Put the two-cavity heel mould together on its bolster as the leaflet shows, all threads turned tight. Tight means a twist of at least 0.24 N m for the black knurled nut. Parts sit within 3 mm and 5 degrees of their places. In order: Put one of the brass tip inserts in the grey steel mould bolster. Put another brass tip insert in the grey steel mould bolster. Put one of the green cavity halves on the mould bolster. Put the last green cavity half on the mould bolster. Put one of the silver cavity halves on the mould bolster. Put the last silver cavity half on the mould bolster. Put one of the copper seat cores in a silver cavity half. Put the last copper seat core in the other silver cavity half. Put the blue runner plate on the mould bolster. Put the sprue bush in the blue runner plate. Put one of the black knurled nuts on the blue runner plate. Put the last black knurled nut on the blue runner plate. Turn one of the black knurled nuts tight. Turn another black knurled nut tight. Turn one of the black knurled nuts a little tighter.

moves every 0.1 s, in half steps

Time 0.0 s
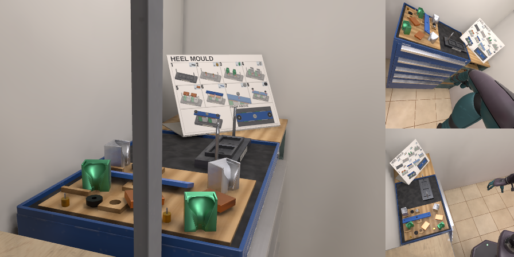C514 R634516392500600500434500575096t515488623i521606624m504606625r487607622l472604602e603435309

hold
B501498501
B504493504
R500500500 B507485509
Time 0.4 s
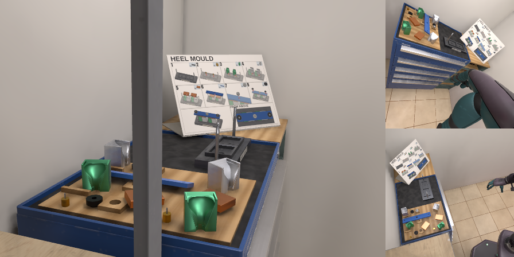C514 R633516392500600500433500575096t515488623i521606624m504606625r487607622l472604602e604435310

B511478514
B515471518
B518464522
B521458526
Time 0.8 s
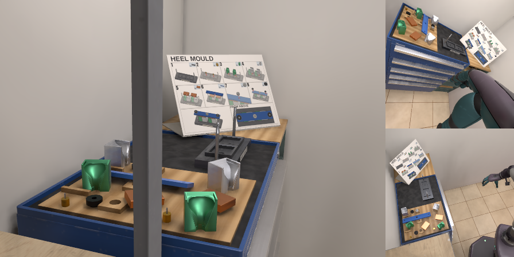C514 R632516406500600500430500571096t515488623i521606624m504606625r487607622l472604602e607435322

B524454530
B527449532
B529445535
B531442537
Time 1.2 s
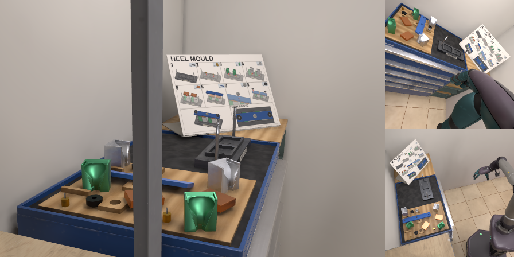C514 R628516435500600500422500563096t515488623i521606624m504606625r487607622l472604602e612435345

B532440538
B533438539
B534437540
B534437540
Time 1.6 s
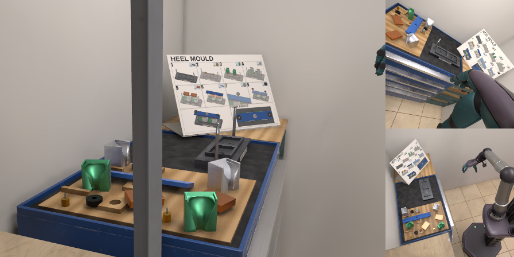C514 R620516466500600500415500553096t515488623i521606624m504606625r487607622l472604602e614435374

B533438539
B531440538
B530443536
B528447534
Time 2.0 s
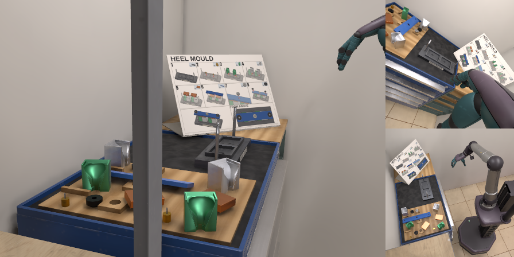C514 R610516491500600500410500544096t515488623i521606624m504606625r487607622l472604602e613435402

B526451531
B524455528
B521460525
B517467521
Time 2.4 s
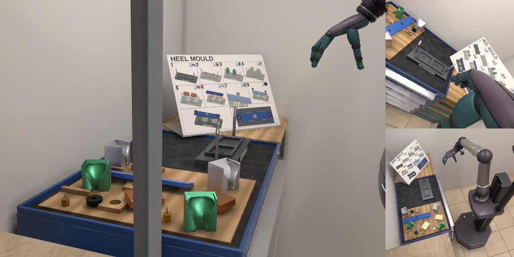C514 R599516511500600500407500536096t515488623i521606624m504606625r487607622l472604602e610435423

B513474517
B510480513
B506487508
hold
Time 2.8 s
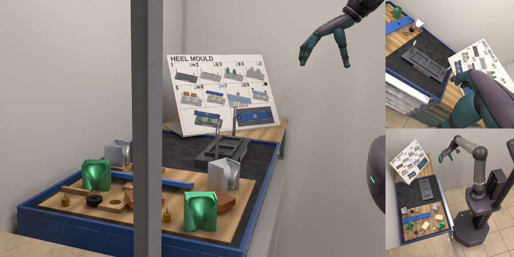C514 R593516520500600500405500532096t515488623i521606624m504606625r487607622l472604602e608435432

hold
hold
hold
hold
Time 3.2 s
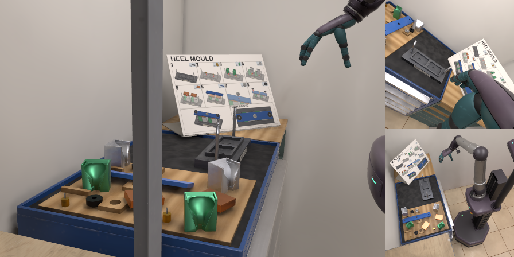C514 R594516520500600500405500533096t515488623i521606624m504606625r487607622l472604602e608435433

hold
hold
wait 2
Ri501500500r500494501l500499500
Ri502500500m501500500r500467498l502482507
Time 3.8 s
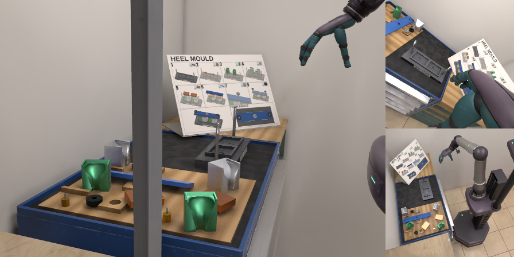C514 R594516520500600500405500533096t515488623i522605624m504606625r487602622l472603603e608435433

Rm502500500r502439474l505451500
Rm502500500r502446453l507438474
Ri501500500r504471452l505458454
Rr502493474
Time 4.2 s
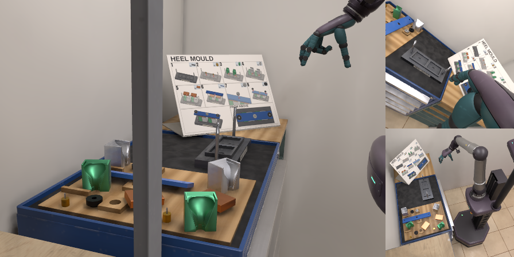C514 R594516520500600500405500533096t515488623i523606624m506606625r490541578l478539580e608435433

Rr500499493l501500481
Rr500500495l501501493
R491500494t500510501i500486501m500489500
R472500483t500512501i500485501m500488500
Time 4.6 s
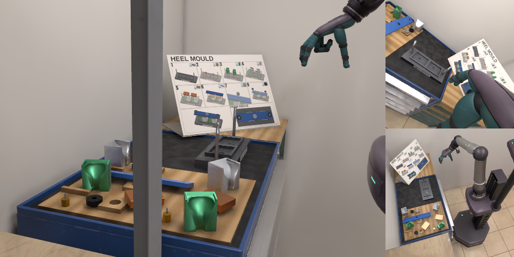C514 R593516519500600500405500533090t515493624i524596626m506600625r490540567l479540560e608435433

R444500465t500514501i500488500m500488500
R414498446t500512500i500489500m500488500l500499500
R394498433t500513500i500488500m500488500
R382498427t500512500i500488500m500488500
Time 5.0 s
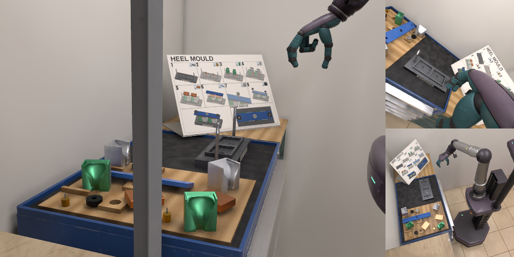C514 R578516510500600500405500533058t515510624i524581626m506585625r490540567l479539560e609434424

R376500424500498500500t500511500i500488500m500488500
R374500422t500510500i500488500m500488500
R373500423t500509500i500495500m500488500
R373498423t500509500i500496500m500495500
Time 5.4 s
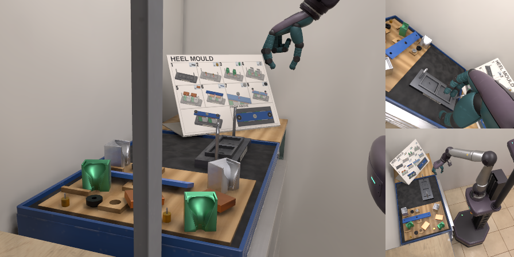C514 R556516497501600500405501532033t515522625i524570626m506570626r490540567l479539560e611434415

R373498423t500503500i500498500m500496500
R374498422i500499500m500499500
R374498422501498502500t500504499i500496499m500496499r500501499l500500499
R373498423t500502500i500499500m500499500l500501500
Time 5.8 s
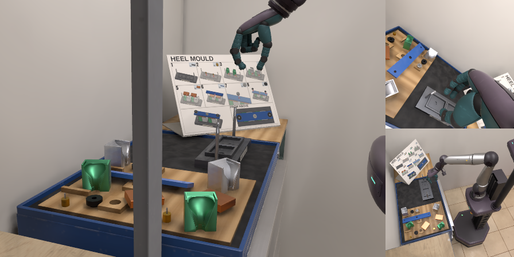C514 R534516483501600500405501531025t515526624i524566625m506567625r490540566l479539559e613434413

R378500427t500504499i500498499m500498499
R388500432t500499500i500501500m500501500l500500501
R400500439t500499500
R423498452
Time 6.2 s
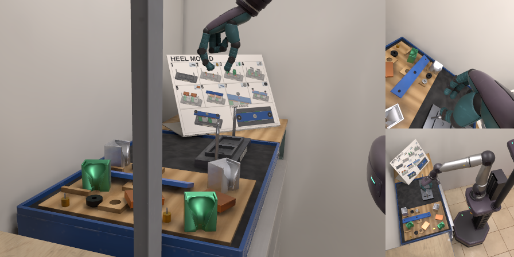C514 R516516472501600500405501531025t515527624i524566625m506567625r490541566l479539560e610434417

R447498468e477500508
R467498479e480500499
R473498482e478502493
R475498483e480502492
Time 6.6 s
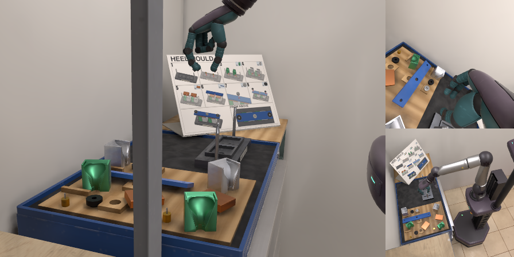C514 R508516467500600500405500531026t515526624i524567625m506567625r490541566l478539560e606434418

R477498484e481502493
R477500484e482502495
R477500484e482502495
R476500485e481502496
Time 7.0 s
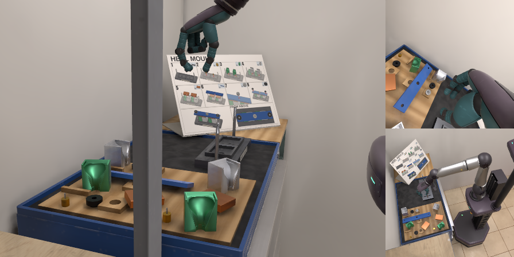C514 R503516464500600500405500531026t515526624i524567625m506567625r490541566l478539560e603434417

R476498485e481502496
R452504471500498500500e460504490
R420510452e430512474
R392524435e401522455
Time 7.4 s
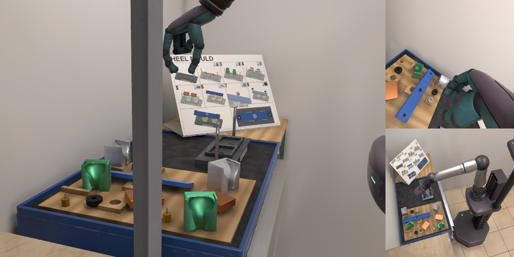C514 R493517458500600500405500530026t515526624i524567625m506567625r490541566l478539560e596435415

R382538427e384534437
R386556429e378546424
R393568432e378560417
R398578436e381576413
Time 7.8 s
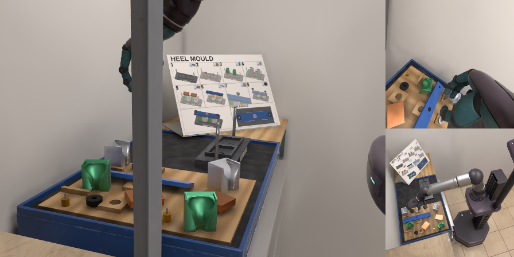C514 R473527446501600500405501530026t515526624i524567625m506567625r490541566l478539560e575442403

R400584439e386588415
R400586439501498502500e396590432
R401588441e407592449
R402590442e414600456
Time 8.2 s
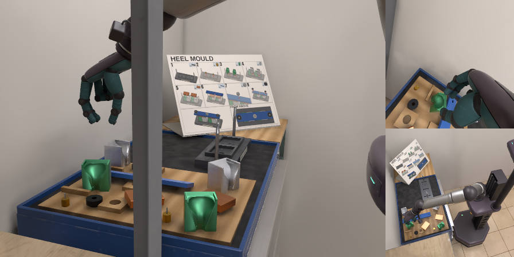C514 R457540436501600501404501529026t515526624i524567625m506567625r490541566l478539560e556458390

R406594445e419604465
R420600452
R439610461
R464604478
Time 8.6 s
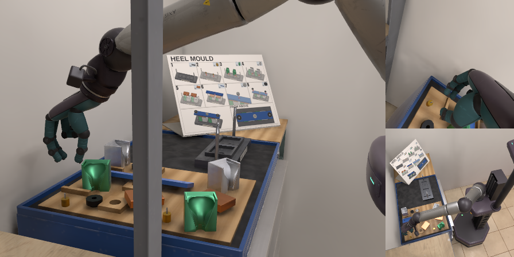C514 R441561426501600501404501529026t515526624i524567625m506567625r490541566l478539560e543475385

R483586492
R494554499
R501526502
R503508501
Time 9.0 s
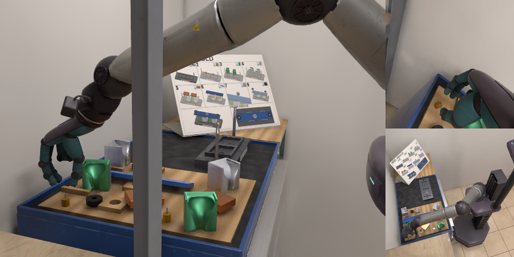C514 R439570425500600501404500529026t515526624i524567625m506567625r490541566l478539560e539482385

hold
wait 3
R504496502
R506496501
R506496501
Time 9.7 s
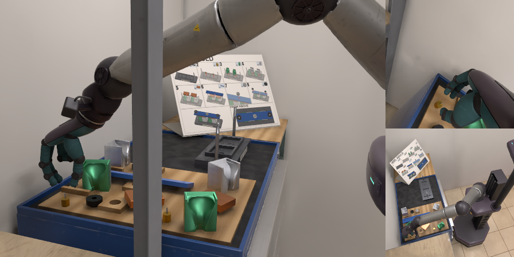C514 R439570425500600500404500530026t515526624i524567625m506567625r490541566l478539560e539482385

hold
hold
R501518504
R501540504498500501500
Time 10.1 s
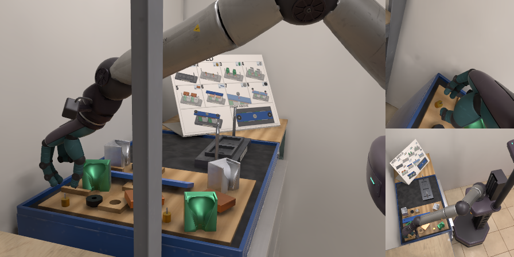C514 R439572425500600500404500529026t515526624i524567625m506567625r490541566l478539560e539482385

R501554504
R502550503
R502532503
hold
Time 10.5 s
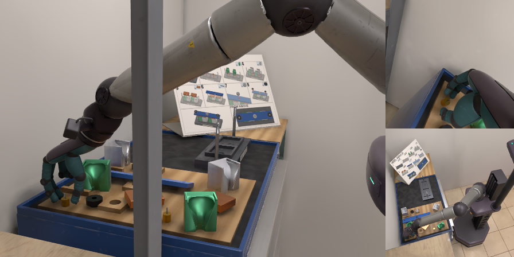C514 R439580426500600500404500529026t515526624i524567625m506567625r490541566l478539560e537486386

hold
hold
Rt500504500i500496500m500496500
hold
Rt500504500i500496500m500496500
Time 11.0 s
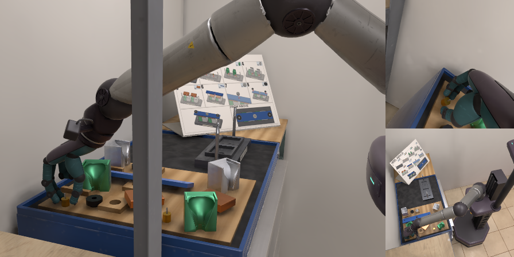C514 R439580426500600500404500530019t515529624i524563625m506564625r490541566l478539560e536486386

Rt500504500i500496500m500496500
Ri500496500m500496500
Rt500503500i500496500m500496500
Rt500503500i500496500m500496500
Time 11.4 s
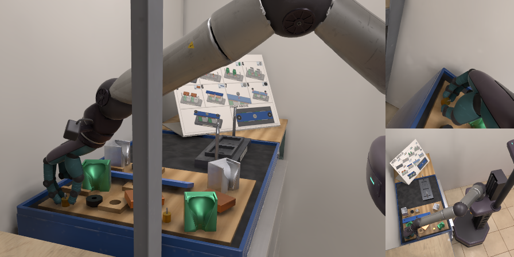C514 R439580426500600500404500530011t515533624i524559625m506559625r490541566l478539560e536486386

Rt500504500i500495500m500496500
Rt500499500i500501500m500495500
Rt500503499i499498499m500499499l500500499
Rt501509497i499496498m500498498r500500498l501500498
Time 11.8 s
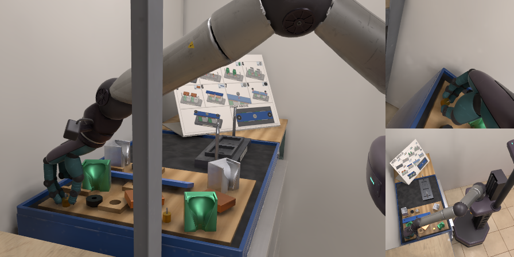C514 R439580426500600500404500530010t515533624i524558625m506557625r490541566l478539559e536486386

Rt501511497r500500497l501500497
R503494501t501509498r500500497
R504474502i499495499m500497499r500500497l501500497e505486504
R506448506r500500497
